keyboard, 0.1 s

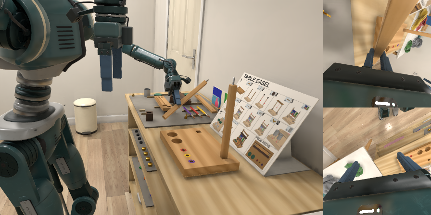R -105 130 558, 0 100 0, 1 0 100, 110. L 88 365 1106, 19 70 -68, 11 -71 -70, 19. Base. Camera 483, 1 33 94, 100 -4 0

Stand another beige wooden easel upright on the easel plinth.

L> d8 r4 s10 i1 e4 l5 x19
